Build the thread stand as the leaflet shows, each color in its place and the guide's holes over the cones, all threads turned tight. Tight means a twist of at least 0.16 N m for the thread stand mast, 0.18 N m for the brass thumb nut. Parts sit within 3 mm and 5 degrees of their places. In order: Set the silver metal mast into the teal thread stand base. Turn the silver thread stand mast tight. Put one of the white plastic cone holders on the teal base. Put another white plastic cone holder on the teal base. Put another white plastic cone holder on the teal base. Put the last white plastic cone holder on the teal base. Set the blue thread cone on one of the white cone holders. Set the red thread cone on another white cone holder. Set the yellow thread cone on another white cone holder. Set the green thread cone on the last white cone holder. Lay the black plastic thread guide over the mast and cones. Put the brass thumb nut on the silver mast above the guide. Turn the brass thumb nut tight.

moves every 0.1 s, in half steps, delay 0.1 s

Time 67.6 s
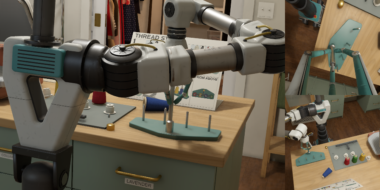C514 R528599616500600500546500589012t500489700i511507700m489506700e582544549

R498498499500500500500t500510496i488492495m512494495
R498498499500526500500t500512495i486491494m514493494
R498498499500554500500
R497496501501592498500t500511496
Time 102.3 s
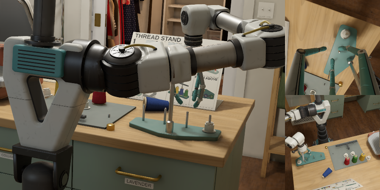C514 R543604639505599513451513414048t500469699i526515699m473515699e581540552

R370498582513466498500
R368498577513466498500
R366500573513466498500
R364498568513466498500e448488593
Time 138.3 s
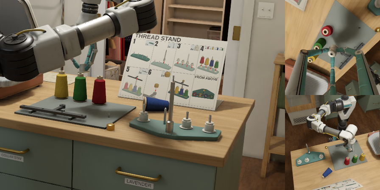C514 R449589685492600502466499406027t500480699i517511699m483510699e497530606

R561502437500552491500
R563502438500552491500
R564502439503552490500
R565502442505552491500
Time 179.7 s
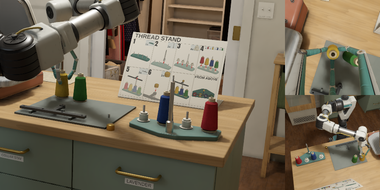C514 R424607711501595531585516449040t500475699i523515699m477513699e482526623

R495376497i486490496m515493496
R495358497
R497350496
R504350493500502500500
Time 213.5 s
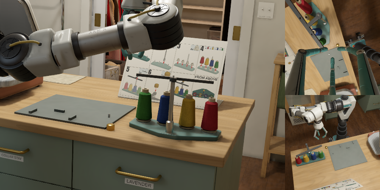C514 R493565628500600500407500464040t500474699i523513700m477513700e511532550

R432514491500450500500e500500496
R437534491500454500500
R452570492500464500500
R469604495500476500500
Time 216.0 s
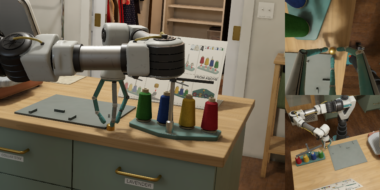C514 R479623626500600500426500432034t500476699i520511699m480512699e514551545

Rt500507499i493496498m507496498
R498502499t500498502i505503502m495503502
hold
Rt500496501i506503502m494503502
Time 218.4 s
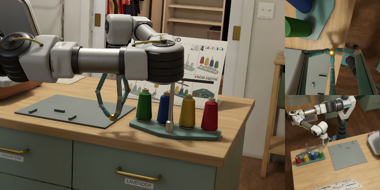C514 R482614622500600500436500423022t500483699i515508699m484509699e513554539

R537444438498450499500
R538446441498450499500
R539446444498450499500
R540446451498450499500
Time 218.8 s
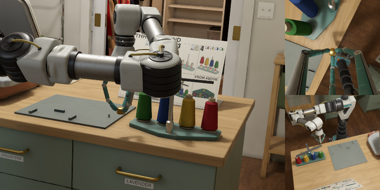C514 R488605612500600500458500409022t500483699i515508699m484509699e511560531

R535450460498454499500
R532456470498460499500e493506478
R528462477498464499500
R527462483501466498500
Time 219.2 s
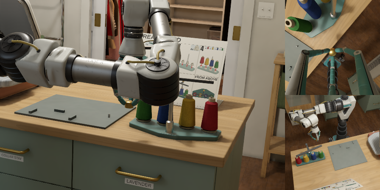C514 R495598605500600500483500402022t500483699i515508699m484509699e510562527

R530462487501466498500
R532460492501466498500
R534458496498464499500e497468489
R533458497498464499500
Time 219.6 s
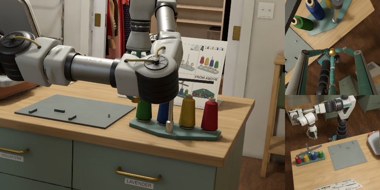C514 R500593603500600500501500400022t500483699i515508699m484509699e509560525

R536456501498462499500e496462495
R537456506501462498500e495458497
R537456511501462498500e496458503
R537456515501464498500e496454503
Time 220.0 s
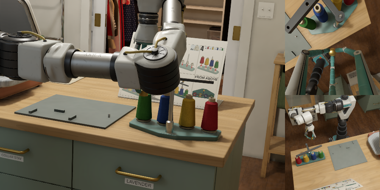C514 R506587603500600500520500402022t500483699i515508699m484509699e509554524

R535460519500466500500e498454508
R534460521500466500500e500458513
R537458524500466500500e499452515
R538458527501464498500e493434510
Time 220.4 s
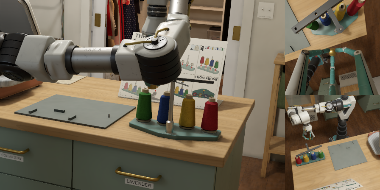C514 R512581605500600500537500407022t500483699i515508699m484509699e509549526

R539458530501464498500e482404504
R542454536501460498500e475386509
R547450539501456498500e469378520
R551452541501454498500e469390529
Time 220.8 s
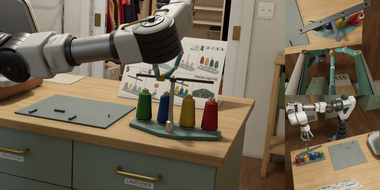C514 R518575609500600499555500416022t500483699i515508699m484509699e507535527

R550460538501456498500e478418533
R539478530503464499500e489456528
R524502519503476499500
R511514508
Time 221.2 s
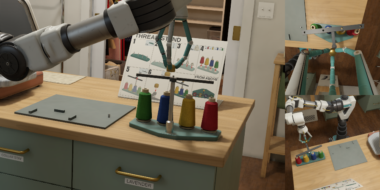C514 R526569615500600499573499431022t500483699i515509699m484509699e502519532

hold
R498506499
Ri486494495m513491495
hold
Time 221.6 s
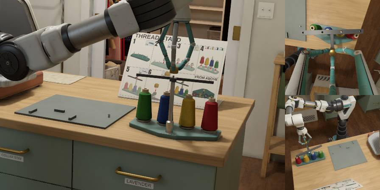C514 R528571617500600500576500435022t500483699i515509699m484509699e503519533

hold
hold
R496500498i488492495m514493495
R496506498
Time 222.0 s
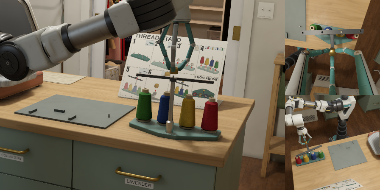C514 R528572617500600500576500435022t500483699i514509699m484508699e503520533

R496510498
R496512498
R496510498
R496508498
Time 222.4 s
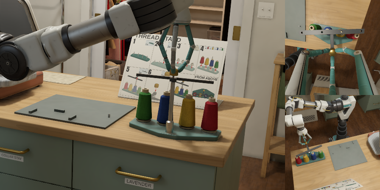C514 R528573617500600500576500435022t500483699i515509699m484509699e503521533

R496506498
hold
hold
R496498498499526502500
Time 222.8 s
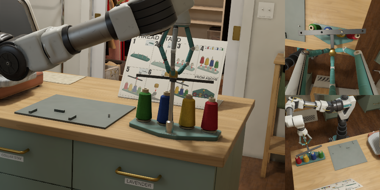C514 R528575617500600500576500435022t500483699i515508699m484509699e504522532

R496498498499558502500
R496498498500596500500
R496498498500622500500
R496498498500640500500
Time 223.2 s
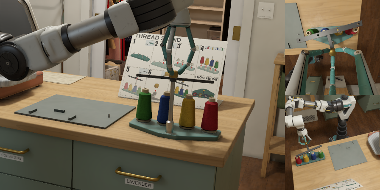C514 R528575617500600500553500415022t500483699i516508699m485510699e503520533

R497498496500648500500i485494495m512491496
R497498496500652500500
R497498496500652500500
R496498498500654500500
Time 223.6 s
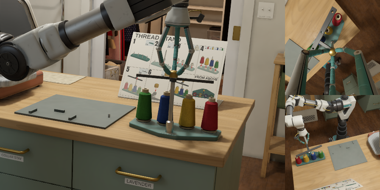C514 R528575617500600500478500402022t500483699i515508699m485509699e500515532

R496498498500654500500
R496498498500654500500
R496498498500652500500
R496498498500652500500
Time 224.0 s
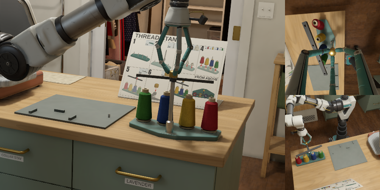C514 R528575616500600500414500450022t500483699i515508699m485509699e496507532

R496498498500652500500
R496498498500654500500
R496498498500654500500m512490495
R496498498500654500500e474464518
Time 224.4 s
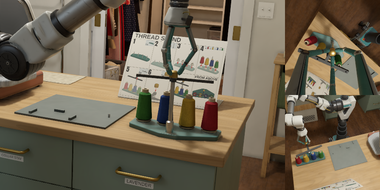C514 R528575616500600500404500528022t500483699i515509699m485509699e490499534

R496498498500652500500e486480513
R496498498500652500500e498496508
R498498499500650500500
R498498499500634500500
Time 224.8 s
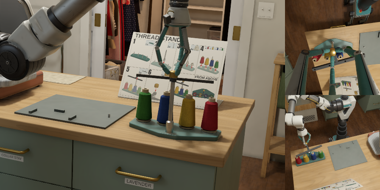C514 R528575616500600500454500589022t500483699i515509699m484508699e486494536

R496498498500612500500t500507498i490495497m510494497
R496498498500576500500t500502499i497498499m503498499
Rt500499500i501500500m499500500
Rt500499500i501501500m499500500
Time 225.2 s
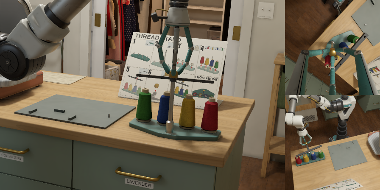C514 R528575616500600500510500599023t500482699i516509699m484509699e482489539

Rt500498500i501501500m498500500
R496496498t500498500i501501500m498500500
hold
hold
Rt500499500i501501500m500501500
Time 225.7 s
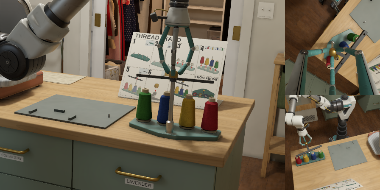C514 R528575616500600500515500599029t500480699i518510699m481510699e481489539

R498498499500498500500m499501500
R498500499500486500500t500498501i502501500e516516495
R498504499500472500500
R496502498500448500500
R496502498501428498500
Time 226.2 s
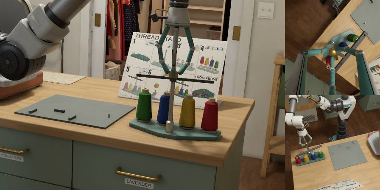C514 R528575616499600500509500600032t500478699i519511699m480511699e482490539

R496498498501398498500
R496498498500374500500
R498496499500358500500
R498498499500350500500
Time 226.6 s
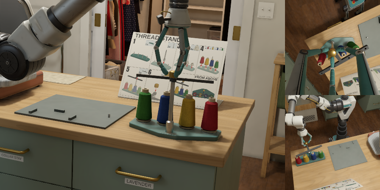C514 R528576616500600500463500593033t500477700i520511699m480511699e487495536

R498498499500348500500
R496498498500346500500
R496496498501346498500
R496496500501346498500
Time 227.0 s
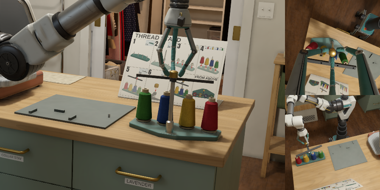C514 R528576616499600500407499538033t500477700i520511699m480511699e493504533

R496496500501346498500
R496498500498346499500
R496498498498346499500
R496498498500346500500
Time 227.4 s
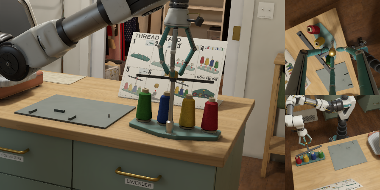C514 R528576617500600500409500458033t500477700i520511699m480511699e498511532

R496496498500346500500
R496496498500346500500
R498498499500344500500
R498498499500344500500
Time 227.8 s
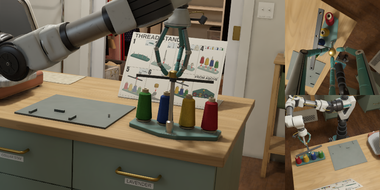C514 R528576616500600500469500405033t500477700i520511699m480511699e502518532

R496498498500344500500
R496496498501346498500e511522501
R496496498500346500500
R496496498500346500500
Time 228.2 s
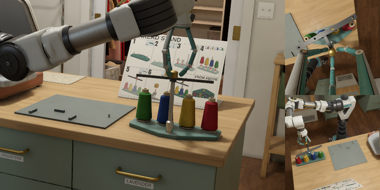C514 R528576616500600500550500413033t500477700i520511699m480511699e504523532

R496498498500346500500e502504501
R498498499500346500500
R496496498500346500500
R496496500500348500500t500503500i498499500m502499500
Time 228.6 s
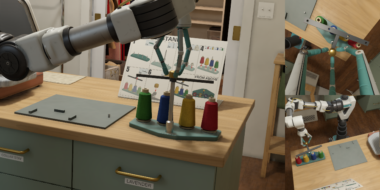C514 R528576616500600500597500477033t500477700i520511699m480511699e504523532

R496498498500362500500t500505500i496498500m504498500
R498498499500386500500t500505500m504498500
R496496498500424500500t500505500i496498500m504498500
Rt500502500i499499500m501500500
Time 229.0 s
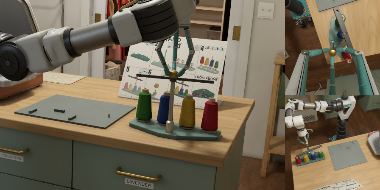C514 R528576616500600500587500550026t500481700i517510699m483509700e505526533

Rt500505498i494495498m506497498
R496498498500500500500t500509497i489492496m512494496
R496498498500526500500t500512496i486490495m514493495
R496496500500556500500t500509497i489491496m511495496e490476497
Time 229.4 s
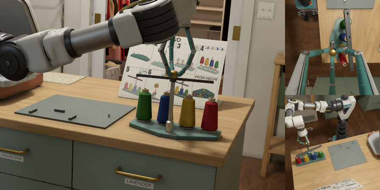C514 R528576616500600500577500564024t500482700i516511700m484509699e506527533

R496496500500594500500t500507497i491493496m508496497e480456494
R496496500500622500500m508495497
R496496498500642500500i489495496m507494497
R498496499501650498500t500508498
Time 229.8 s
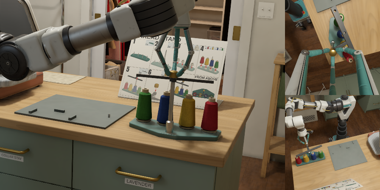C514 R528576616500600500596500530023t500483699i517509699m485510699e503521532

R498496499501654498500
R496496498501654498500m509493497
R496496498500654500500i489495497
R498496499500654500500t500510497i487494496m510493496
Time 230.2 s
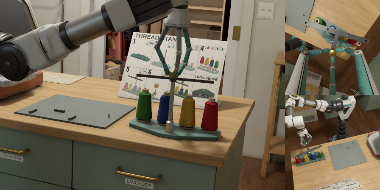C514 R528576616500600500588500452023t500482699i517509699m485509699e500515532

R496496498500654500500
R496496498501656498500m511493496
R496496498501656498500t500511497m511492496
R497496496501656498500
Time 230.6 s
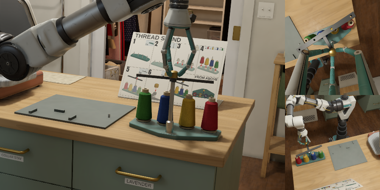C514 R528576617500600500524500403023t500482699i516509699m485509699e496508533

R496496498500654500500i486493496m512492496
R496496498500654500500i486493495
R496496498500654500500
R497496496500656500500
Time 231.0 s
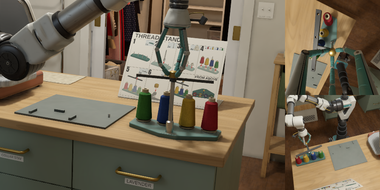C514 R528576617500600500445500416023t500482699i516509699m485508699e491500534

R497496496501656498500e476468515
R497496496501656498500e491486509
R496496498501654498500e504504502
R496496498500654500500e509510500
